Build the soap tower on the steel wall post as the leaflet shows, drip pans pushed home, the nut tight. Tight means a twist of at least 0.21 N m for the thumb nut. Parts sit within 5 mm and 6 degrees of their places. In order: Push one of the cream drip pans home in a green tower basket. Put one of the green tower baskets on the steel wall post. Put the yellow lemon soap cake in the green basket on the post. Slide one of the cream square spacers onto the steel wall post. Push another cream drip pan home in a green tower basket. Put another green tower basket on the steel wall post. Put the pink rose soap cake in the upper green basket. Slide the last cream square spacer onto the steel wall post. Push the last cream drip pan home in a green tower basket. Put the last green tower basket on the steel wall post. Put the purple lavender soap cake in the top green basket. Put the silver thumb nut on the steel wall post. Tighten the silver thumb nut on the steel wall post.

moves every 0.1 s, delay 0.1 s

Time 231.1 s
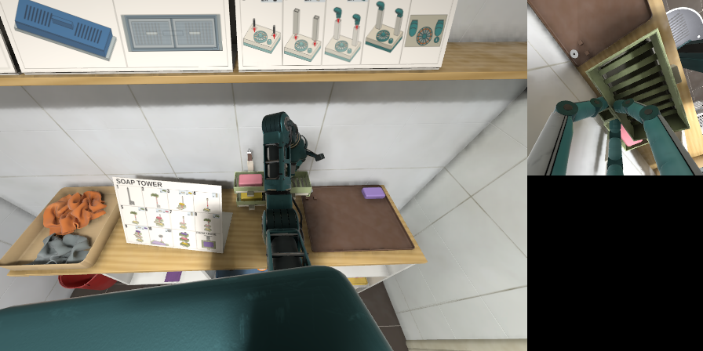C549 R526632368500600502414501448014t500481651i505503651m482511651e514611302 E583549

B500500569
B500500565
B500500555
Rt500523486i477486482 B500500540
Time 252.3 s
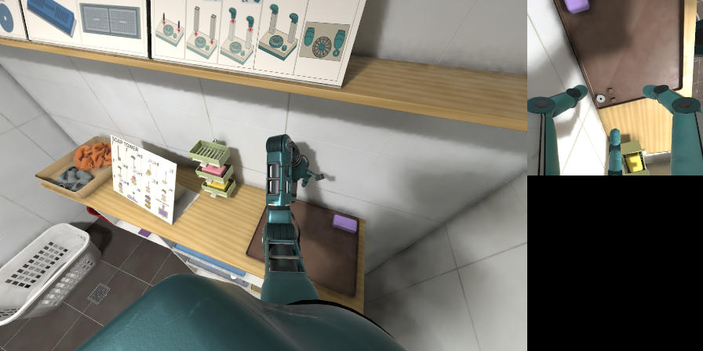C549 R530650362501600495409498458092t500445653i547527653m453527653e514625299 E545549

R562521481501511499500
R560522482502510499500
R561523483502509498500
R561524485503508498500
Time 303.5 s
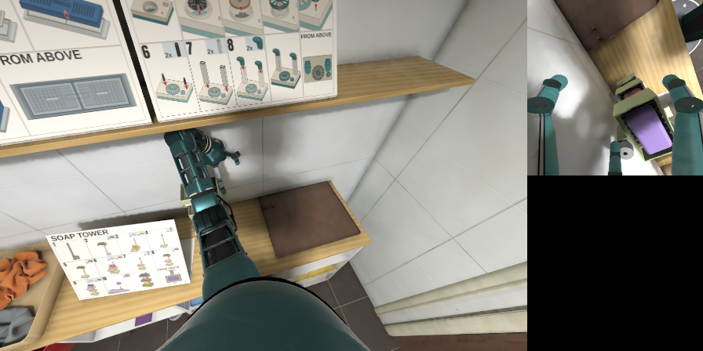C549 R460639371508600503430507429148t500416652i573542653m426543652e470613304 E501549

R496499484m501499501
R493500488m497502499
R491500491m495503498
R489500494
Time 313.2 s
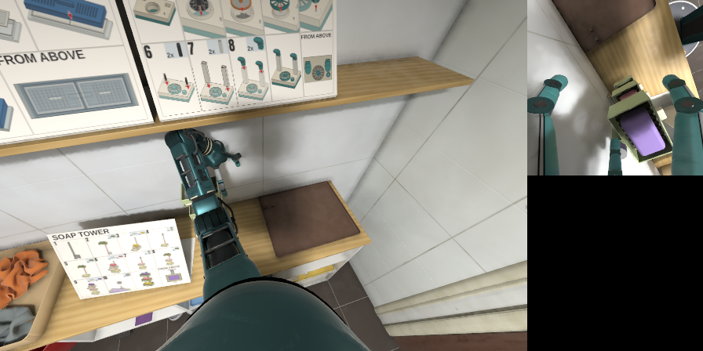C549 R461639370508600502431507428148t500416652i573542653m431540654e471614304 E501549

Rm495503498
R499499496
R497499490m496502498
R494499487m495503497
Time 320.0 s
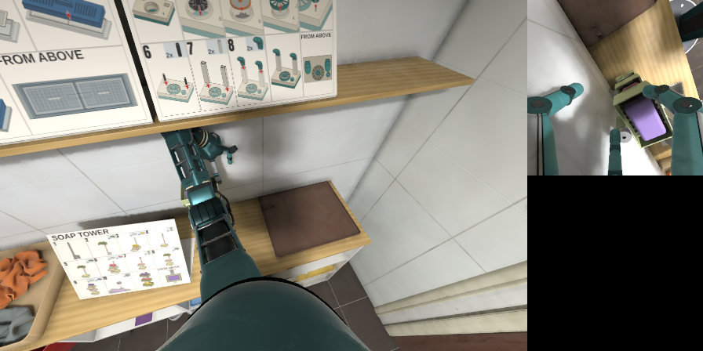C549 R458634373507600501431506428096t500439652i547527652m453527653e469608307 E501549

R493500498500500502500t500508500i490494500m510494500
R493500498t500509500i490494500m511494500
R493500498t500510500i490494500m511494500
R492501498500500501500t500512500i490494500m510494500
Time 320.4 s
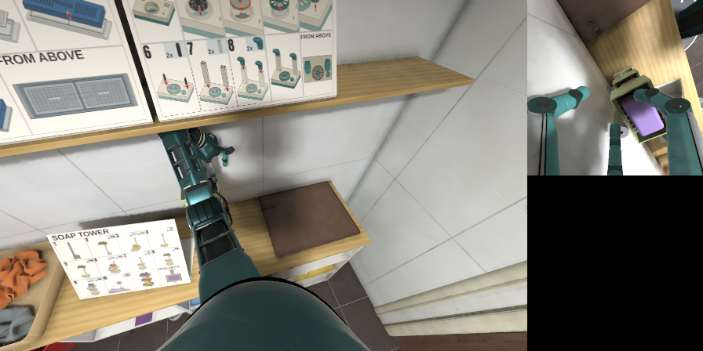C549 R454634372505600501431504428068t500451652i534520653m467519653e468608307 E501549

R492501499t500512500i496497500m505497500
R493500499499500501500t500512500i496498500m503498500
R493500498499500501500t500505500i499499500
R493500498t500502499i493496498m507496498
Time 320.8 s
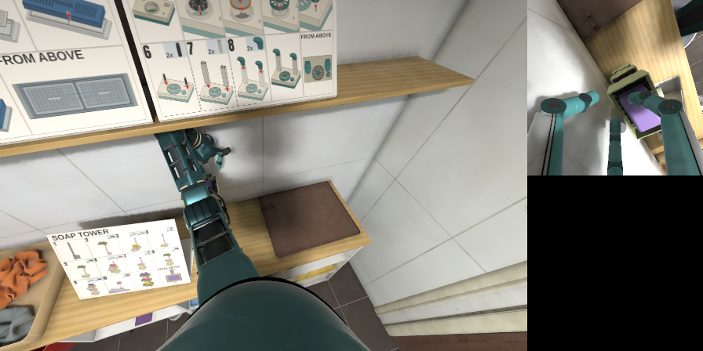C549 R451635371503600500431502428047t500465652i527515652m474515653e466607307 E501549

R492500498500500501500t500503500i499499500m501500500
R492500499500500502500t500502499i498499499m502499499
R493501499t500506499i495497498m505497498
R493501499t500502500i501501500m498501500
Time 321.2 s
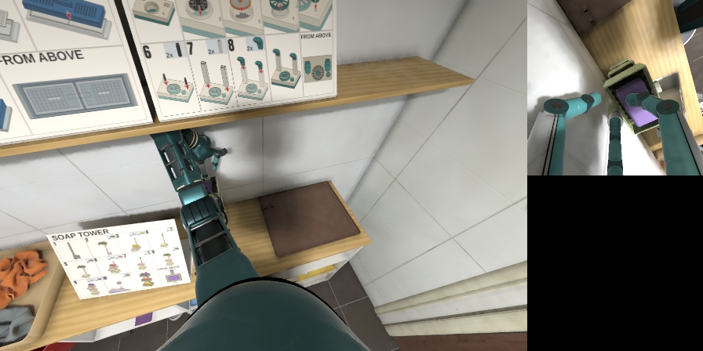C549 R448635371502600500430501428041t500468652i524514652m477514652e465606307 E501549

R493501498500500501500i499499500m501499500
R493500498t500500501i504502502m495503502
R493500499m497502501
R494500500
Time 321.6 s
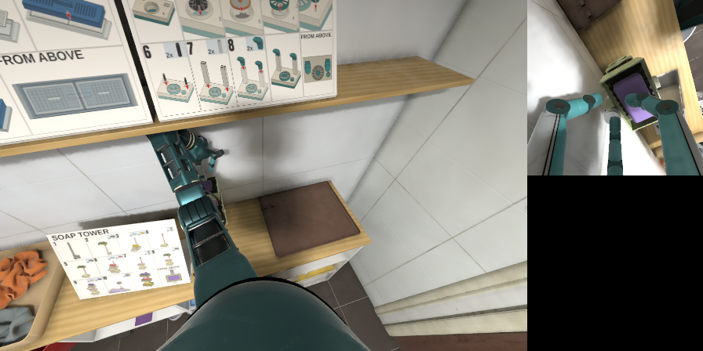C549 R445635370500600500430500428038t500470652i523513652m477513652e464605306 E501549

R494500501
R495500501500500501500
R495500501
R495500501
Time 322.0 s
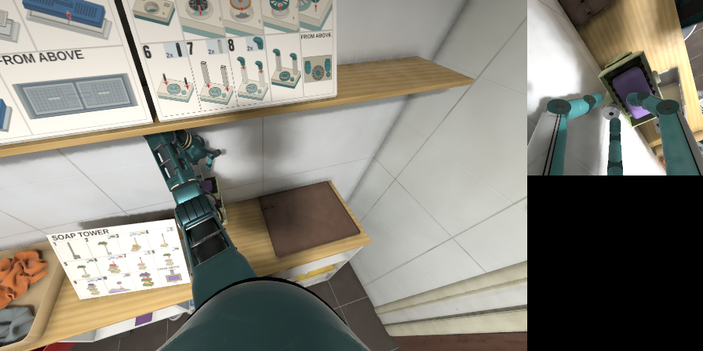C549 R442635370500600500431500428041t500471652i525514653m475515653e462604306 E501549

R495499501
R495500501
R495500501
R494500501
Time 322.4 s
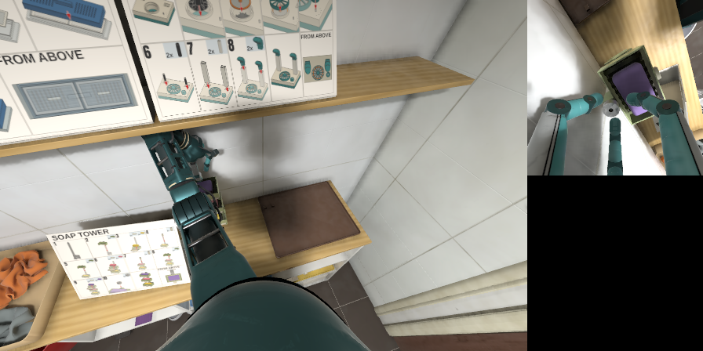C549 R440635371500600500430500428041t500471652i525514653m475515653e461602307 E501549

R494500500
R495500500
R497499500
R498500501
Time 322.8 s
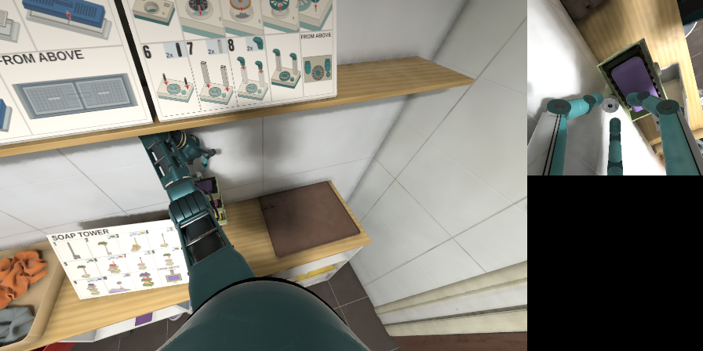C549 R438635371500600500431500428041t500471652i525514653m475515653e460601307 E501549

hold
hold
R500501500500497500500
R500503500500493500500
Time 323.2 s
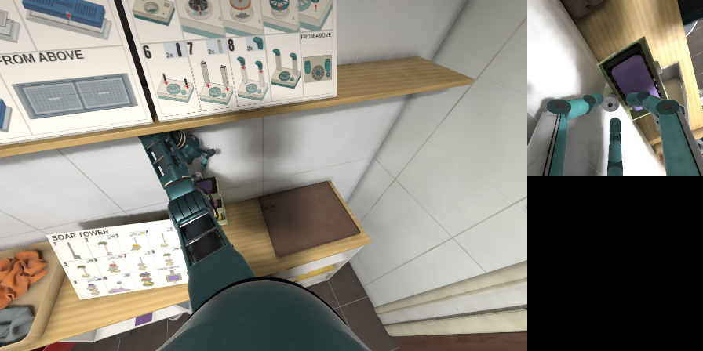C549 R437635371500600500431500428041t500471652i525514653m475515653e460600307 E501549

R501506499500489500500
R501508499500487500500
R501508500500489500500
R501508500500493500500
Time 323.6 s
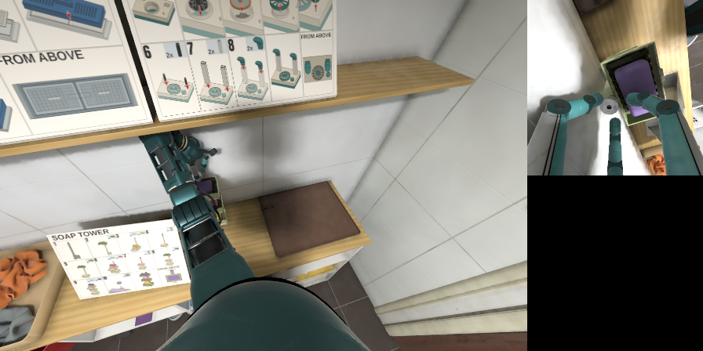C549 R437638371500600500443500418041t500471652i525514653m475515653e461604305 E501549

R500507500500497500500
R500506500
R500505500
R500503500
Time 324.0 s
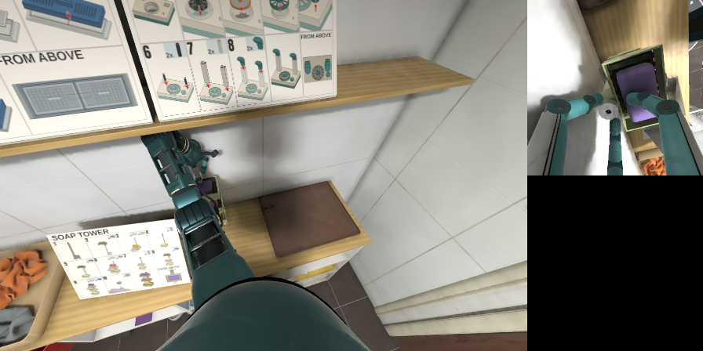C549 R438641371500600500447500415041t500471652i525514653m475515653e462606305 E501549

R500503500
hold
hold
R499499501
R499496501i501501501
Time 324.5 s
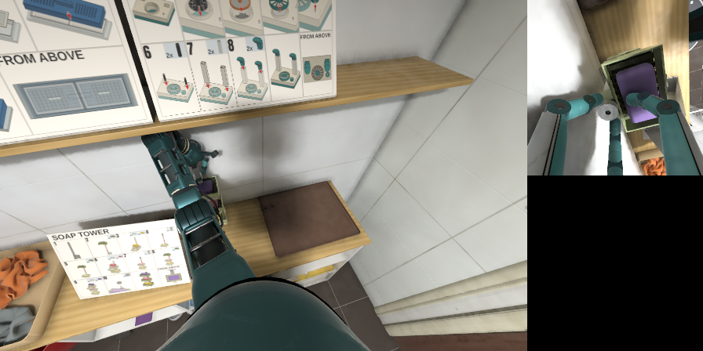C549 R438641371500600500447500415041t500471652i524514652m475515653e462606305 E501549

R500496500
hold
R500501499
R500502500
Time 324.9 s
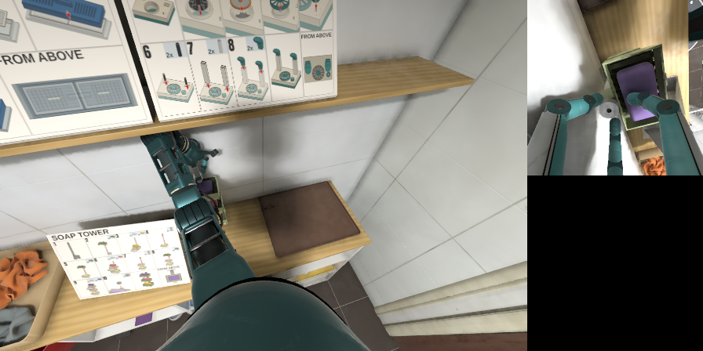C549 R438640371500600500447500415042t500471652i525515653m475515653e462606305 E501549

Rt500505500i495497500m505497500
hold
Rt500505500i495497499
Rt500502500i494497499m501500500
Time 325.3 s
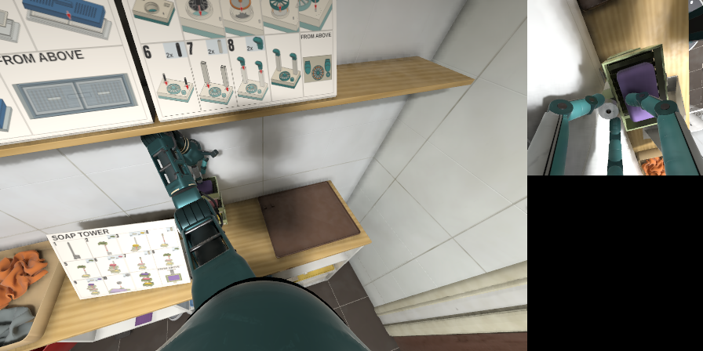C549 R438640371500600500447500415035t500474652i522513653m477513653e462606305 E501549

Rt500499500i495497500
hold
Ri496498500
Ri495497500
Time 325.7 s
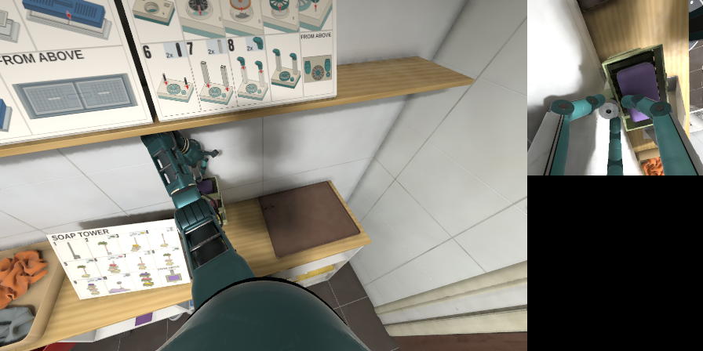C549 R438640371500600500447500415031t500474653i517510653m477513653e462606305 E501549

Ri495497500
Ri495497500
Ri495497500
Ri495497500
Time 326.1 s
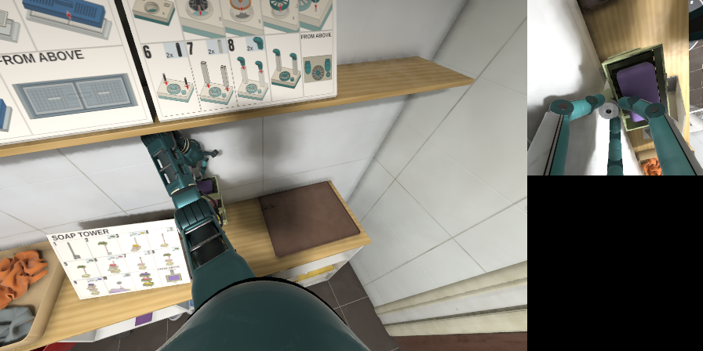C549 R438640371500600500447500415028t500474653i512507653m477513653e462606305 E501549

Ri495497500
Rt500501500i498499499m502499499
Rt500511496i487493491m514492494
Rt500517493i480488485m522487489
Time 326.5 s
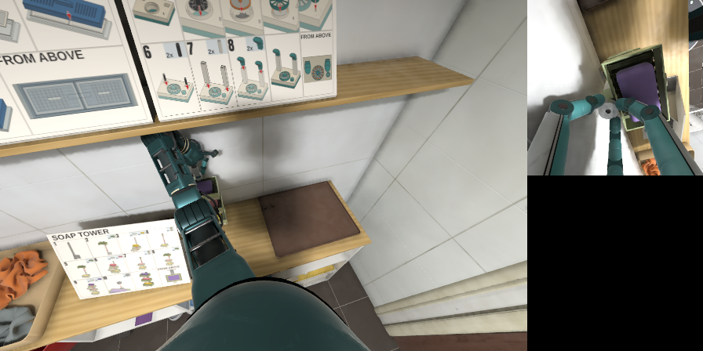C549 R438640371500600500447500415024t500474653i508505653m478513653e462606305 E501549

R500500501500502500500t500519491i477486482m525486486
R499500502500507500500t500521490i474485479m528484483
R498500503500510500500t500523488i472484476m531482480
R498500503500511500500t500526486i469482472m533481476
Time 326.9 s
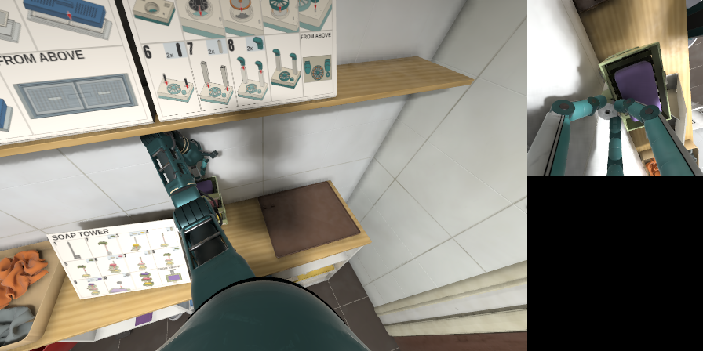C549 R437641371500600499442499419018t500477652i506503652m480512652e461605305 E501549

R497499505501512500500t500529483i467481468m536479472
R497499506501512500500t500528484
R497499507501512500500
R497499508501512500500i468482469
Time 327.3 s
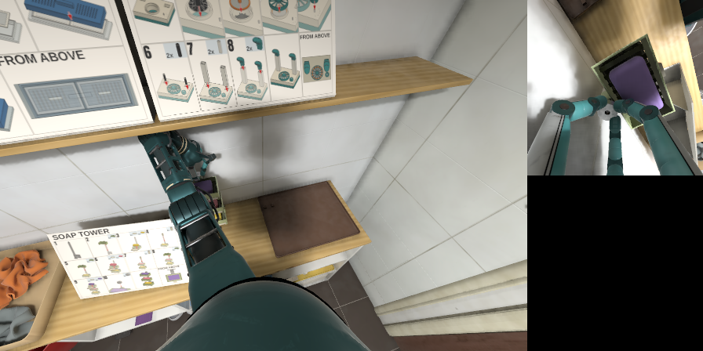C549 R437641371500600499429499429017t500478651i505503651m480511652e459601307 E501549

R498499509501512500500
R498499510501513500500
R498499509501510500500
R499499506
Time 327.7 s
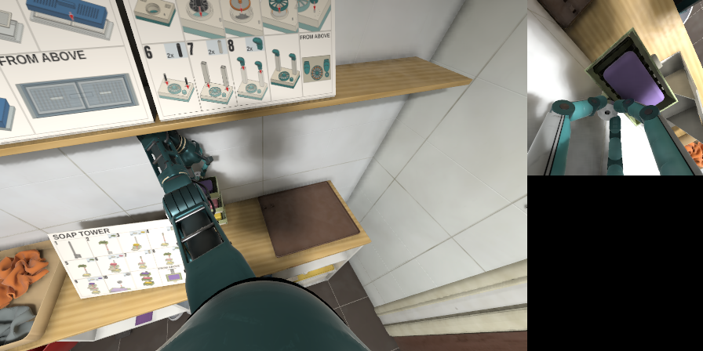C549 R436641372500600498419499442017t500478651i505503651m480511652e458596310 E501549

R500498504t500515493i482490486m520488489
R500498503t500501500i500500501m501500500
R500498502501501500500t500499500i501500500m499500500
Rt500499500i501501500m499500500
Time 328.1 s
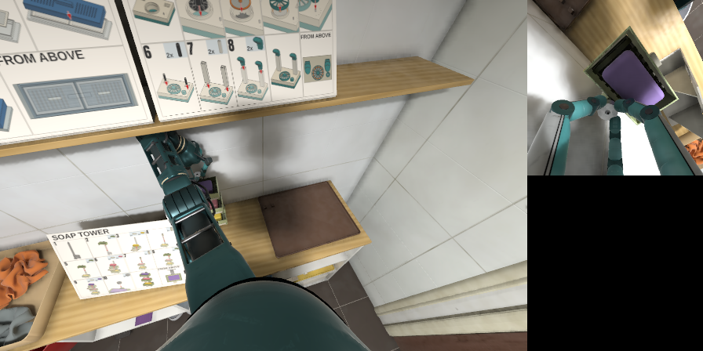C549 R436640371500600499418499443020t500476652i507504652m479512652e458596308 E501549

Rt500499500i501500499m499500500
Rt500498499i501501499m499501499
R501499501500496500500t500493500i509505499m495503500
R502499500500489500500t500492500i516509499m494504500
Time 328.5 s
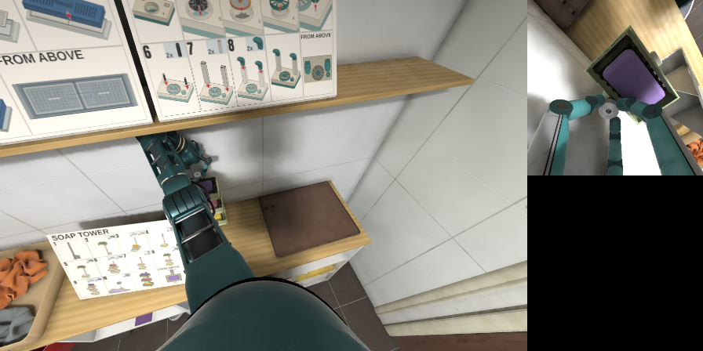C549 R436640371500600499417500444025t500474652i509505652m477513652e458596308 E501549

R502500500500483500500t500495501i517510500m496503500
R502500500500481500500t500500501i510506501m499500500
R502500500500481500500t500503501m502499500
R502501500500481500500t500504500
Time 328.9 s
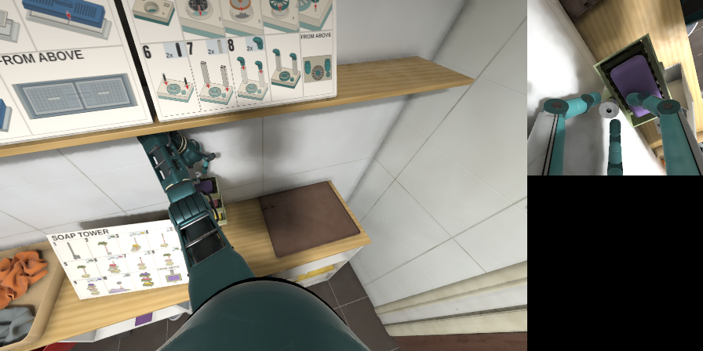C549 R437640371500600499431500428045t500467652i525514652m472516652e460602306 E501549

R502501501500485500500m502499500
Rt500501500
hold
hold
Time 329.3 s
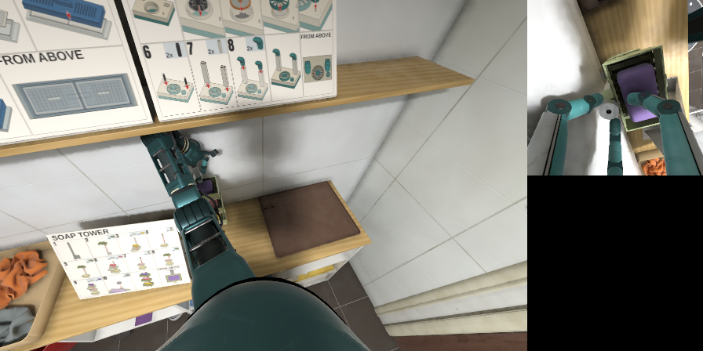C549 R438640371501600499447500415042t500471653i525515652m475515652e462606305 E501549

Rt500505500i496498500m504498500
hold
Rt500505500i496498500
Rt500501500i496498500m499500500
Ri496498500
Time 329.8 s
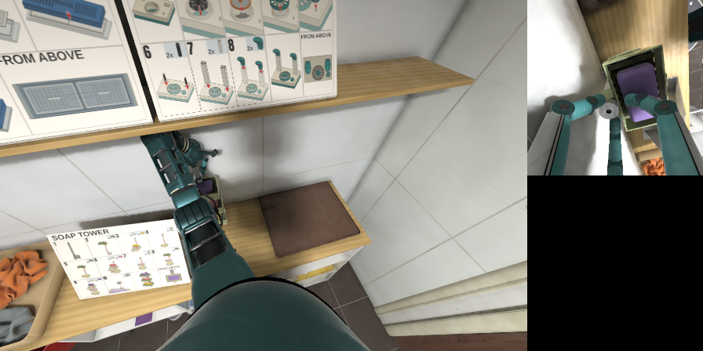C549 R438640371500600499447500415035t500474653i522513652m477514653e462606305 E501549

Rt500500499i496498500
Ri496498500
Ri496498500
Ri496498500
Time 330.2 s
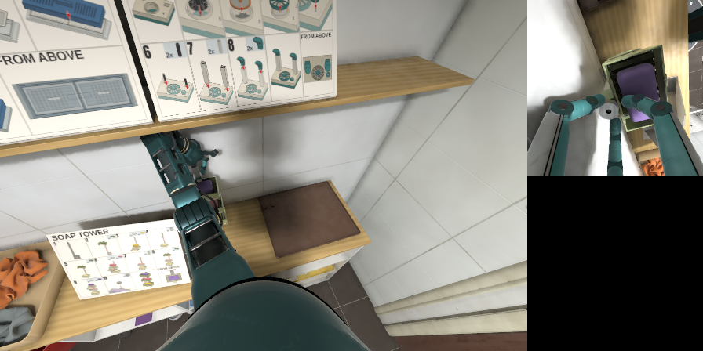C549 R438640371500600499447500415033t500474652i517510652m475514653e462606305 E501549

Ri496497500
Ri496497500
Ri496497500
Ri495497500
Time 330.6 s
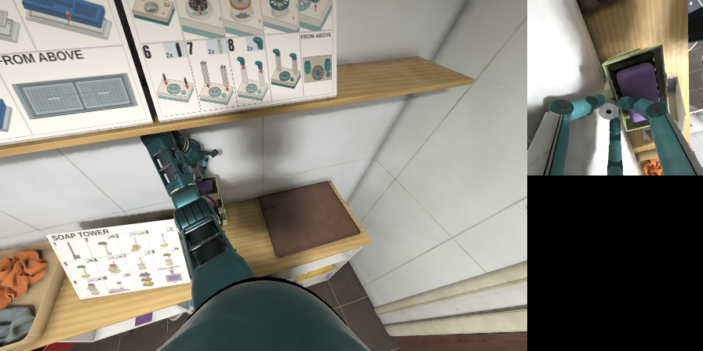C549 R438640371500600499447500415030t500474652i513508653m475514652e462606305 E501549

Ri495497500
Ri495497500
Rt500505498i494496496m507496498
Rt500513495i484491489m517490493
Rt500515494i482490487m519489491
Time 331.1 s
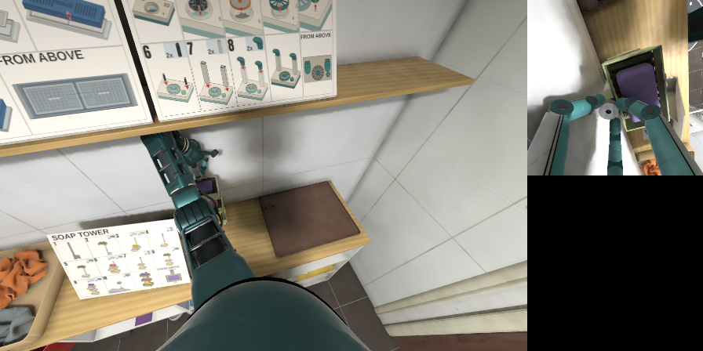C549 R438640371501600499447500415025t500474652i509505653m476514652e462606305 E501549

R499500501500502500500t500517493i480488485m521488489
R498500502500507500500t500519491i477487482m525486486
R497500503501510500500t500521489i475485478m528483482
R497500504501511500500t500523487i472484475m531482479
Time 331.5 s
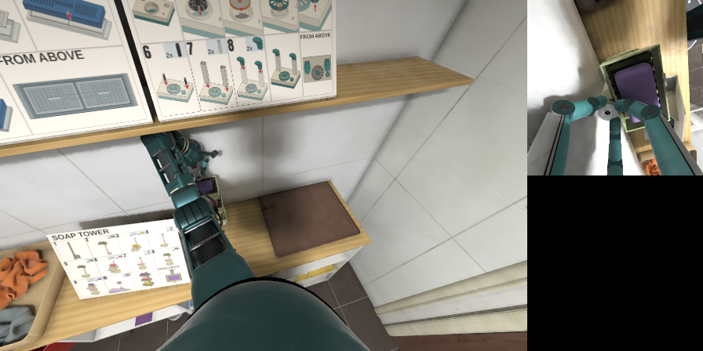C549 R438641371501600499445499417020t500477651i506504651m478513652e461605305 E501549

R496499506501512501500t500525486i471483472m534480476
R496499507501512501500t500526485i470483472m535479475
R496499509501512500500
R496499510501512500500i473484474
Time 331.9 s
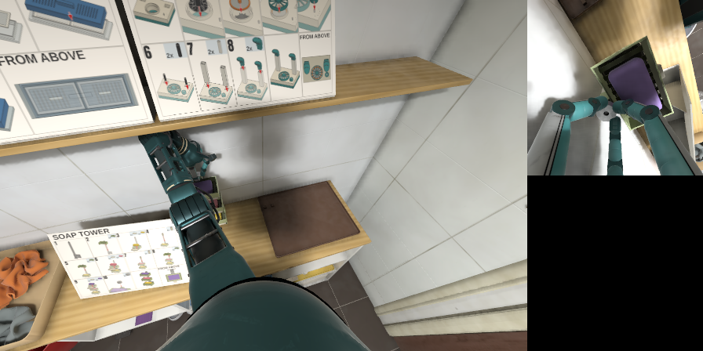C549 R437641371500600499430499428016t500479650i503502649m479512651e459602307 E501549

R497499511501512500500i471484472
R497499512501512500500
R498499511502510500500
R498499508
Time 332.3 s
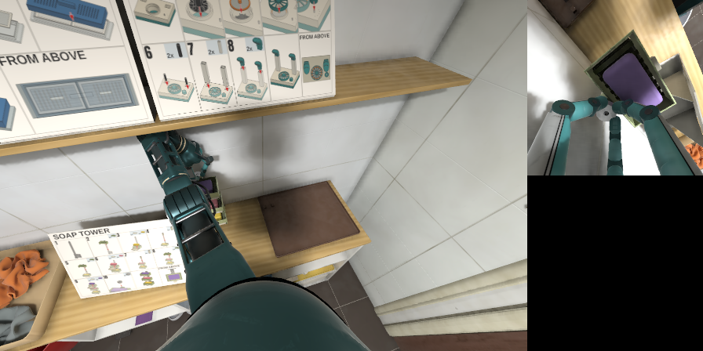C549 R436641372501600498421499439016t500479650i503502649m479512651e457595310 E501549

R499498507502502501500t500514494i484491488m519489491
R499498505t500501500i500500501m501500500
R499498505t500499500i502501501m499500500
Rt500499499i502501500m499501499
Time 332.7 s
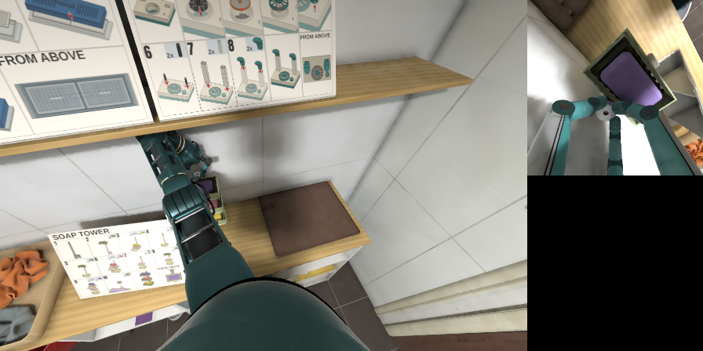C549 R436641371500600498417499444016t500478651i503502649m479512651e458596309 E501549

Rt500499499i501501499m499501499
R500500502t500498500i500500499m498501500
R501500501500496500500t500493501i508505500m495503501
R501500501500489500500t500491501i516509500
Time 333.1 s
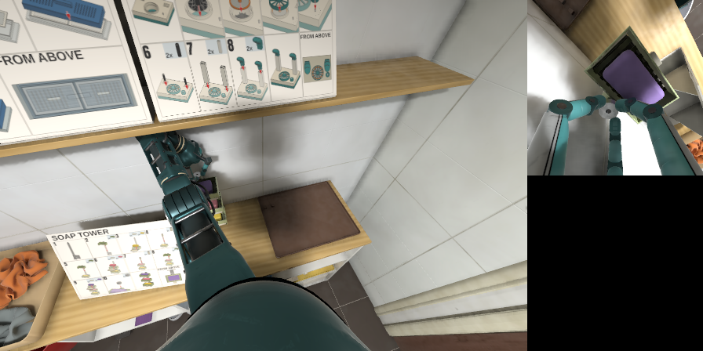C549 R436640371500600499417500444023t500475651i508505651m477513651e458596308 E501549

R502500501500483500500t500494501i519511501m497501501
R503500500500481500500t500500501i512507502m500500501
R503500500500481500500t500503501i505503502m502499501
R502501500500481500500t500503500i500500501m502499500
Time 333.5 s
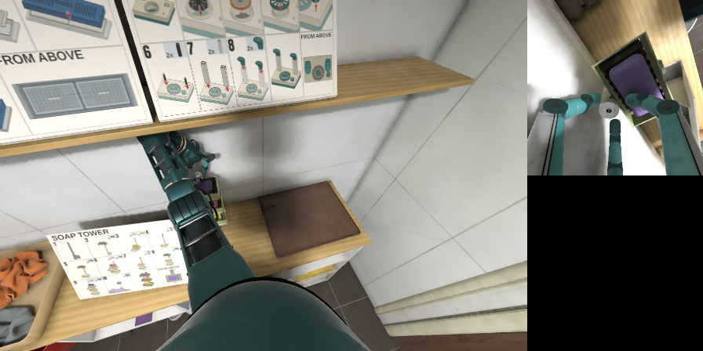C549 R437640371500600499431500428045t500468652i525514652m473516652e460602306 E501549

R501500501500485500500t500502500
hold
hold
R500501500
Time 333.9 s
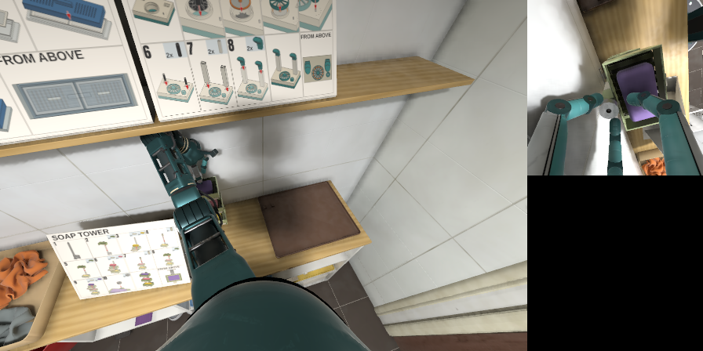C549 R438640371501600499447500415041t500471652i525514653m475515652e461606305 E501549

Rt500505500i496497500m504498500
hold
Rt500505500i496497500m504498500
Rt500500499i495497500m499500500
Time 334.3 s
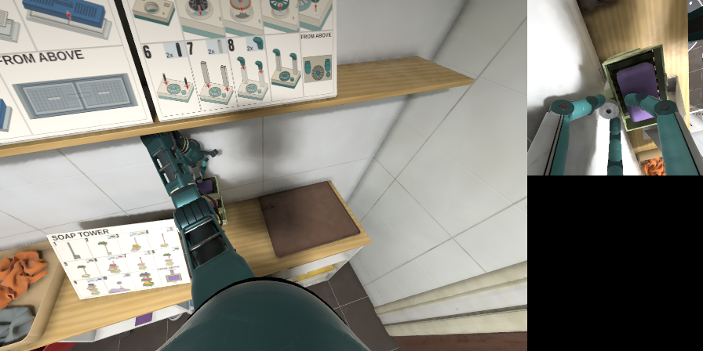C549 R438640371500600499446500416035t500475653i522513653m476514653e462606305 E501549

R500500500500499500500t500499500
Ri495497500
Ri495497500
Ri495497500
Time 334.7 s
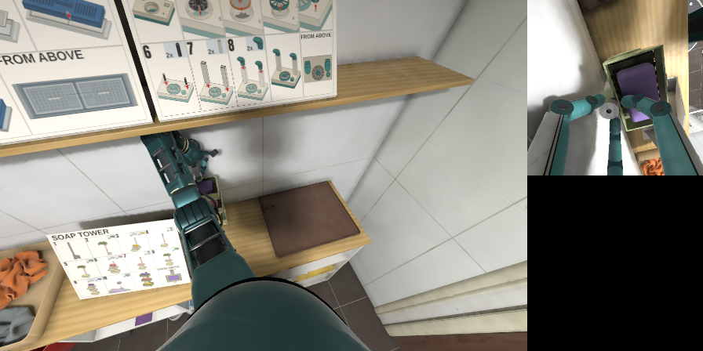C549 R438640371500600499447500415033t500474653i518510653m476514653e462606305 E501549

Ri495497500
Ri495497500
Ri495497500
Ri495497500
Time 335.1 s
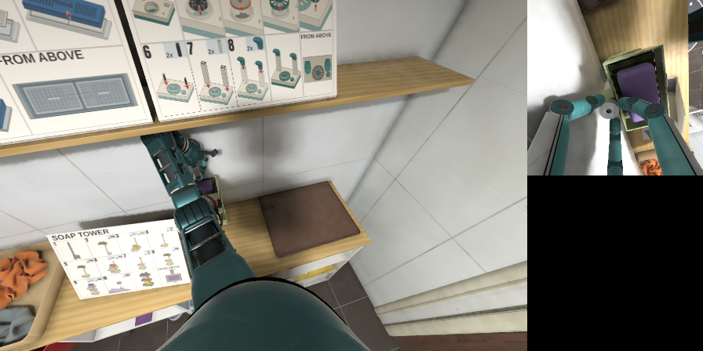C549 R438640371500600499447500415028t500474653i511506653m476514653e462606305 E501549

hold
Rt500510496i488493492m512493495
R500500500t500516493i481489486m520488490
Rt500517493i480489485m520488490
R499500501500503500500t500519492i478487483m523487488
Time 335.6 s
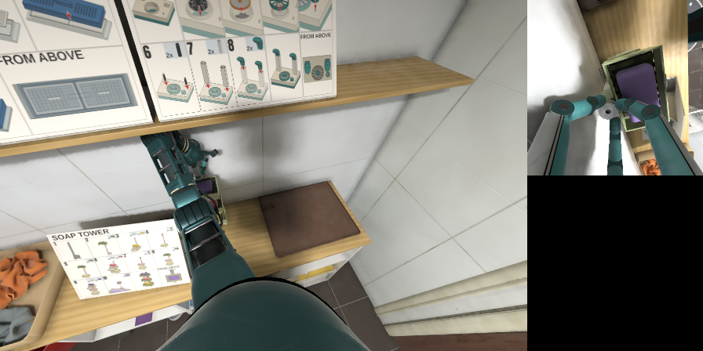C549 R438640371501600499447500415022t500476652i507504652m478513652e462606305 E501549

R498500502501507500500t500522490i476486480m526485485
R497500503501511501500t500524488i473484477m529483482
R497500504500512501500t500527485i471483473m532481478
R497500505500512500500t500529483i468482470m535480475
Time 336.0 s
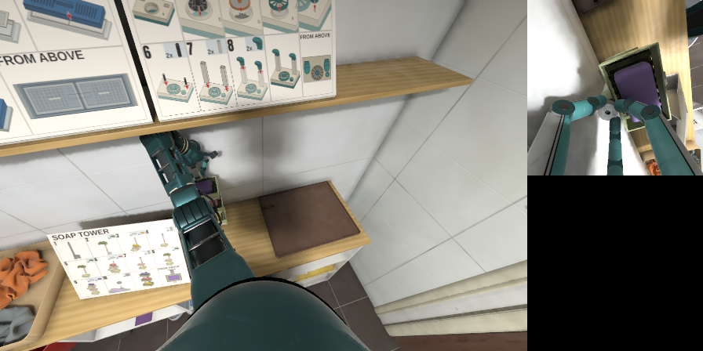C549 R437641371501600500442500418020t500477652i506504651m479512651e461605306 E501549

R495498508501512500500i470483470
R494498511502512500500t500523486i473484472
R494497513502512501500
R495497514502512501500
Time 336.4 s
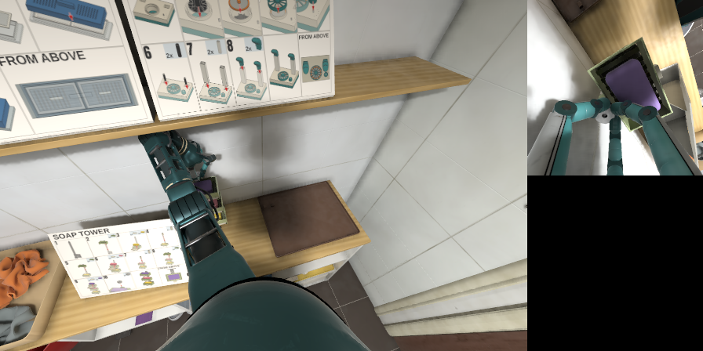C549 R437641371501600498428499431011t500483649i501501648m480512651e458601308 E501549

R495497515502513500500
R496497515503510500500
hold
R497497516
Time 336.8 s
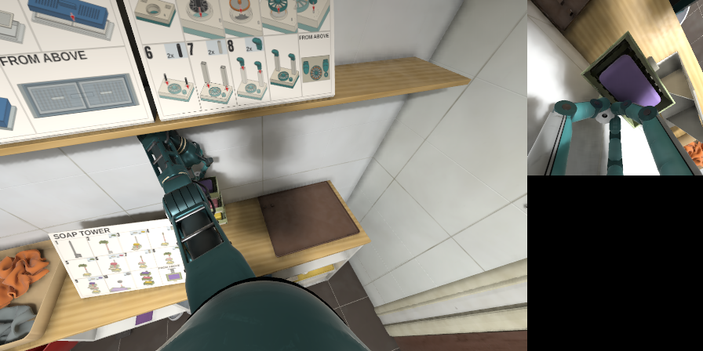C549 R436641371500600497418499443011t500482649i501501648m480511651e457595311 E501549

hold
R497497516503502500500
hold
hold
